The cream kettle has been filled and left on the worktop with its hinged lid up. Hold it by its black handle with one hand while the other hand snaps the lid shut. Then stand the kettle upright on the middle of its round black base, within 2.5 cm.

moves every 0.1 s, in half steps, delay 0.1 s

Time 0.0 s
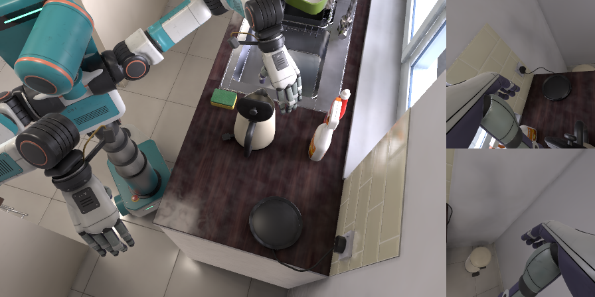C565 R441668290500600500548500412093t515490622i521603619m504605623r487605619l472601598e360664316 L528690380500600500452500588093t515510622i521397619m504395623r487394619l472399598e491681467

hold
R500506500 L500506500
R500520500e496512500 L500520500e502522498
R500536498e494526501 L500536498e503542496
R500546498e496536497 L500546498e505552495
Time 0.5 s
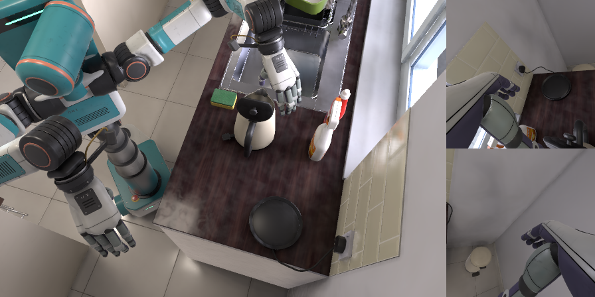C565 R441673290500600500548500412093t515490622i521603619m504605623r487605619l472601598e359668315 L528695379499600500452500588093t515510622i521397619m504395623r487394619l472398598e492687467

R500542500e495536495 L500542500e504550498
R498534502e498532498 L498534502e504544498
R497518504e498520502 L499520504e502528498
L499504504
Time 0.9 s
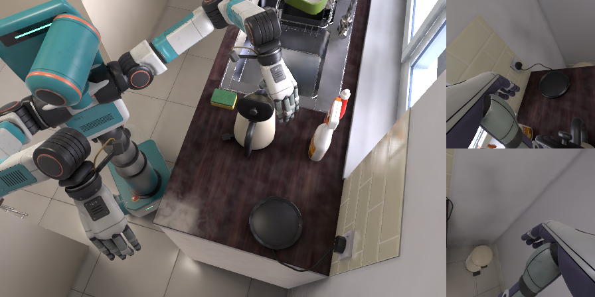C565 R441681290500600500548500412093t515490622i521603619m504605623r487605619l472601598e358674315 L528702379500600500452500588093t515510622i521397619m504395623r487394619l472398598e492696466

hold
L498498500
hold
hold
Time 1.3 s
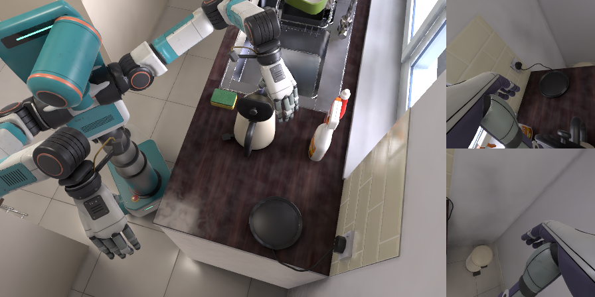C565 R441680291500600500548500412093t515490622i521603619m504605623r487605619l472601598e358674315 L528702380500600500452500588093t515510622i521397619m504395623r487394619l472398598e492696466

Lt503498501i500498499
Lt528483502i501491496m500493498r500498499
Lt554453492i503476486m500480494r499492497l498496498
Lt556425473i505470479m500464482r497475485l494490493
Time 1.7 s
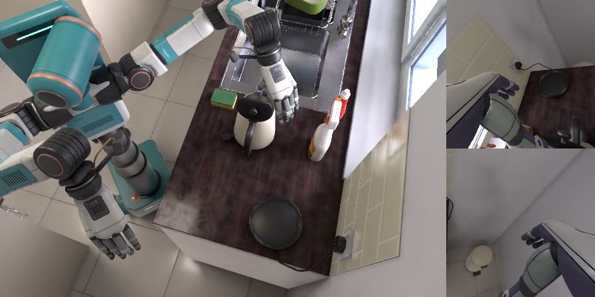C565 R441681290500600500548500412093t515490622i521603619m504605623r487605619l472601598e358674315 L528702379500600500452500588092t543494624i522386615m504387621r487392618l471398598e492696466

Lt525412456i504474479m500466479r496472481l491485487
Lt489427458i503485485m500477482r496475479l491485485
Lt477457475i501494493m501489489r498486486
Lt489487493i499503503m501497497r499497497l498498498
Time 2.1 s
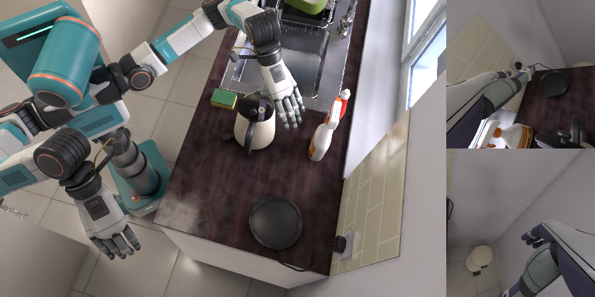C565 R441681290500600500548500412093t515490622i521603619m504605623r487605619l472601598e358674315 L528702379500600500452500588030t564402577i527360593m504353599r483361596l461381583e492696466

Lt495504505i494521518m500515512r500503503l499501501
Lt493519512i491551529m499558525r501534521l501516513
Lt482532511i493575522m500590508r505582513l507550519
Lt471542501i497565509m502592475r507595486l516575501
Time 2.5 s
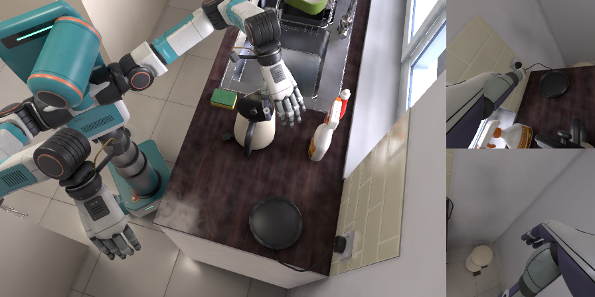C565 R441681290500600500548500412093t515490622i521603619m504605623r487605619l472601598e358674315 L528702379500600500452500588000t552415588i518407622m504405623r484396617l463399597e492696466

Lt472537493i500539499r507571466l517568477
Lt480525493l519536472
Lt489514498i500503499m501505490l509510484
Lt495503497i500503499m500502496r501504492l502503493
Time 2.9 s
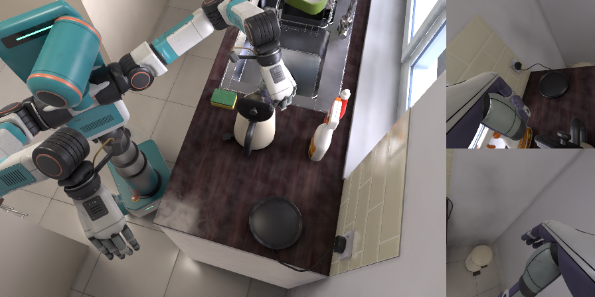C565 R441680290500600500547500412093t515490622i521603619m504605623r487605619l472601598e357674315 L528702379500600500453500588000t524453583i517445621m506463589r491466584l480466576e492696466

Rt504502501i500502499 Lt497502498m500501498r500502494l501502495
Rt528517502i501509496m500507498r500502499 Lt498501497i500504499
R501496506t554547492i503524486m500522493r499508497l498504498 Lt499501499
R501498504t555575473i505530479m500530487r497524486l494510493 Lt499501499
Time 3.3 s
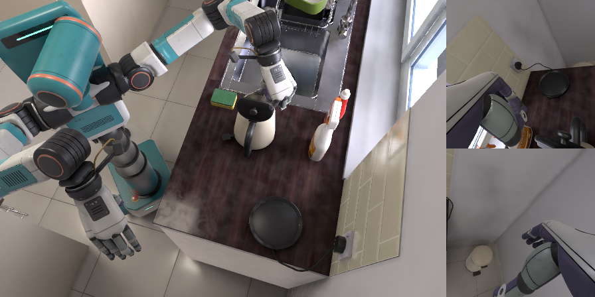C565 R441680291500600500548500412092t543506624i522614615m504613621r487608618l471602598e358674315 L528702380500600500452500588000t522455580i518449620m506464587r491468578l480468571e492696467

R498500498t525588456i504526479m501534479r496531477l491515487
Rt490573458i503515485m501519486r496524481l491515485 L498500498
Rt476544474i501506493m500510491r498512488
R500498502t486515492i500498502m500506494r499505494l498502497
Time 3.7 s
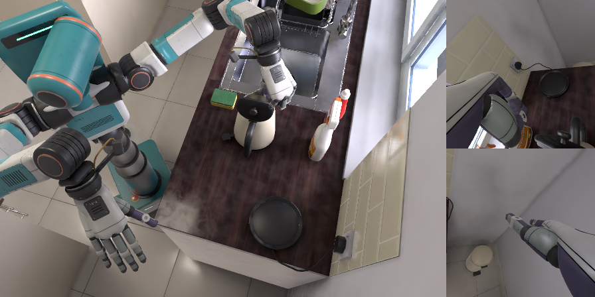C565 R441680291500600500548500412028t565599576i527639593m505644603r483638597l461619583e358674315 L528702380500600500452500588000t521455580i518450619m506464586r491468578l480468571e492696467

Rt495503500i499487511m500499501r500502498
Rt502497503i498470517m500480513r501488509l501495505 L500500498
R498500500t501497503i498462514m500463517r502467517l503481512 L500498500
Rt502497502i498466506m500456512r503455515l504472513
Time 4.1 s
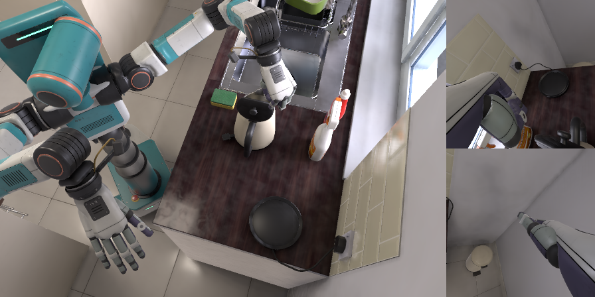C565 R441680290500600500548500412005t560600577i525612610m504628613r484627605l462613588e358674315 L528702379500600500452500588000t521455580i518450619m506464586r491468578l480468571e492696466

Rt504497501m500469504r502462506l505467509
Rt504497500r501477500
Rt503497501i500494499m500491498r501490498l501488500 L498500500
Rt501498502i500496499l500495499
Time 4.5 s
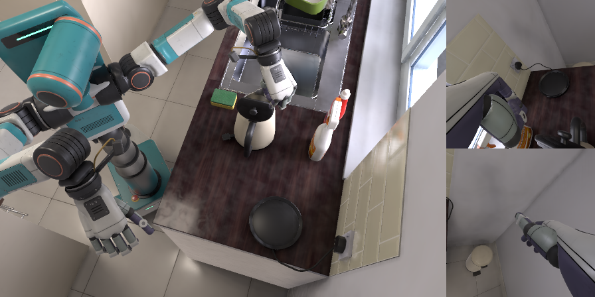C565 R441681290500600500548500412000t564597578i524592610m505596617r486588611l467581597e358674315 L528702379500600500452500588000t521455580i518450619m506464586r491468578l480468571e492696466

R502500504502502498500i499487498m500486498r501488498l502488498
R507502511505504491500i499484497m500482497r501484497l503484497 L498498500500498500500
R516506518508506483500i499485497m500483497r501484497l502487497 L496498501500494500500
R523512525513510476500i499486495m500484495r501485495l502488496 L494498499500492500500
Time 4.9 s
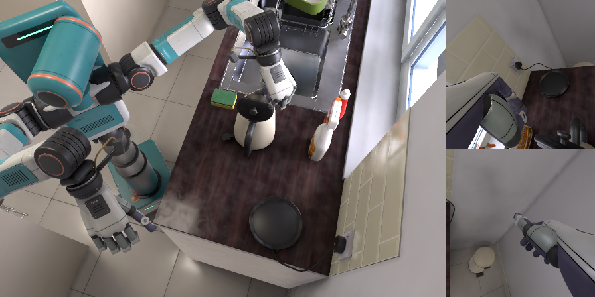C565 R443681293507600503545500411000t564596580i523575608m505578614r487573608l469566595e357675314 L528702379500600500451500587000t521455580i518450619m506464586r491468578l480468571e492696467

R528516533515510472500i500497499m500496499r500497499l500497499 L494498499500492500500
R533518536514510470500t499501500i500496499m500496498r500497499l500497499 L492498499500492500500
R533520536516510468500t497502499i500496498m500496498r500496498l500497499 L490498501500490500500
R535522538516508468500i500496498r500496498l500497499 L490496499500486500500
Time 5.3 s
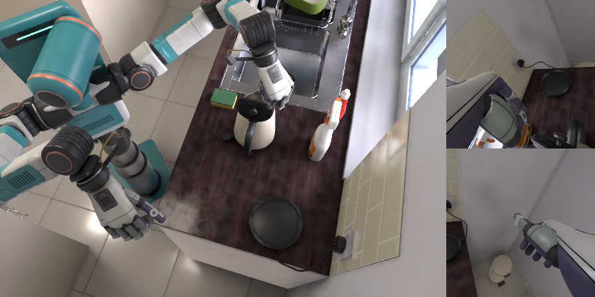C565 R451685301530595513538501407000t563596580i522568605m505570611r488566606l470560593e355681310 L526702379499600500445500583000t521455580i518450619m506464586r491468578l480468571e491695467

R535522540516506468500i500496498m500496498r500496498l501497499 L490498497500486500500
R537526540514506466500t503498500i500499500m501500500r500499500l500499499 L490498499500486500500
R539528539514504466500i500501500m500501500 L490498501500486500500
R540530541514502466500i500501500r500501500 L490498499500486500500
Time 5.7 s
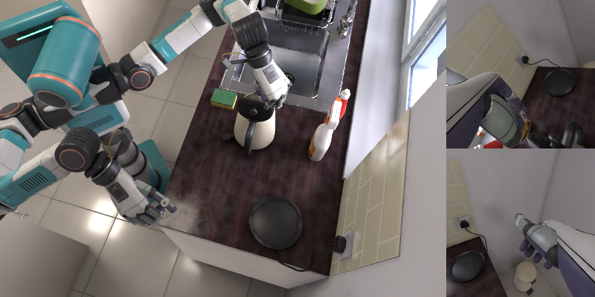C565 R461691310553582522534502406000t564596579i522566604m505568610r488563605l470558591e354688305 L524702379499600500436500577000t521455580i518450619m506464586r491468578l480468571e490693468

R540534543514500466500i500501500 L490498499500486500500
R542536545512498464500 L488498500500486498500
R544538545512496464500 L490498499500484498500
R546542547512492466500 L490498497500484500500
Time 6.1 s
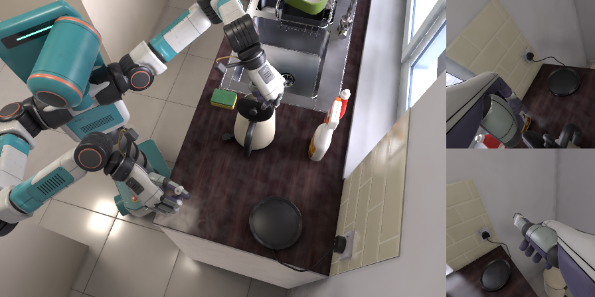C565 R471698320573562529536502407000t565595579i522566604m505568609r488564604l470558591e356699302 L522701378500600500427500569000t521455580i518450619m506464586r491468578l480468571e489690468

R546546547512490466500 L488498498500486500500
R546548547512488466500 L490496499500486500500
R548550548510484468500 L490498499500486500500
R548552546510482470500 L488498500500486500500
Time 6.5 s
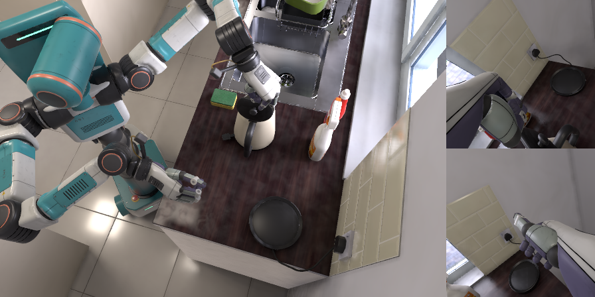C565 R482708331582540541545499411000t565595579i522566604m505568609r488564604l470558591e362716300 L520701378500600500420500560000t521455580i518450619m506464586r491468578l480468571e487686468

R548554546511480472500 L488498500500486500500
R550556544511476472500 L490498499500486500500
R548558544511474474500 L490498501500486500500
R546558543511472478500 L488498501500486500500
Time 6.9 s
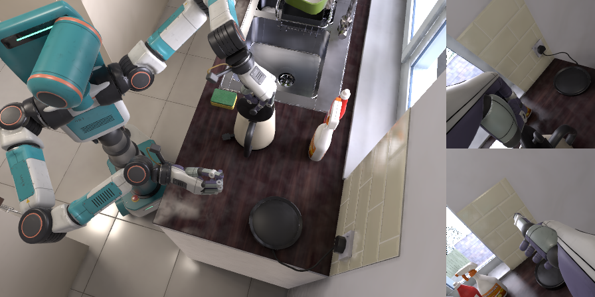C565 R494720342579519559560496420000t565595579i522566604m505568609r488564604l470558591e369737303 L518701378500600500414500550000t521455580i518450619m506464586r491468578l480468571e485682467

R545556537512472482500 L488498498500486500500
R544558533512470484500 L489498495500486500500
R543558535512468486500e533522526 L490498497500486500500
R541556535515468490500 L490496499500486500500
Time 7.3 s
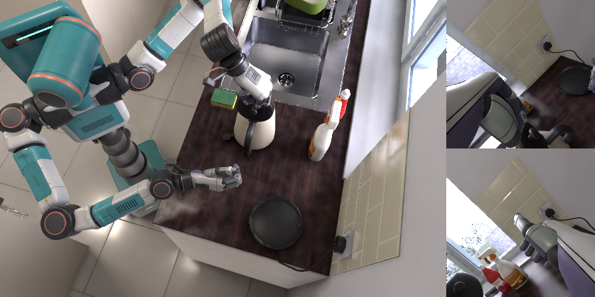C565 R503733351564504577577494436000t565595579i522566604m505568609r488564604l470558591e376747309 L515701377500600500409500541000t521455580i518450619m506464586r491468578l480468571e482678466

R540554533515468492500 L490498499500488500500
R538552530515468494500 L490498501500490500500
R534550528516470496500 L492498503500490500500
R532546528516470498500e570492558 L492498503500492500500
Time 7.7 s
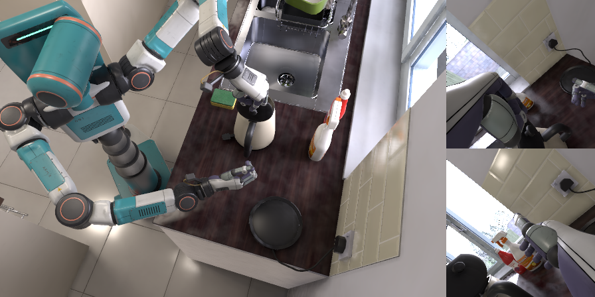C565 R511744358543491590590496456000t565595579i522566604m505568609r488564604l470558591e389737317 L513700377500600500405500532000t521455580i518450619m506464586r491468578l480468571e481675465

R531540522514474500500e562514563 L496498499500494500500
R524530515510480501500e546520557 L500498498500496502500
R511516511506488501500e529514539 L498498500500496500500
R502506504
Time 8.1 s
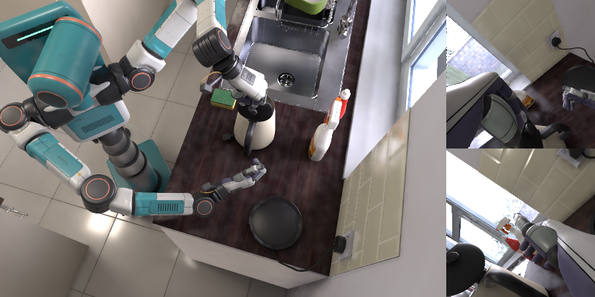C565 R516751362528483594596500471000t565595579i522566604m505568609r488564604l470558591e400741329 L513700377500600500404500529000t521455580i518450619m506464586r491468578l480468571e480673464

L498500500500500500500
hold
hold
hold
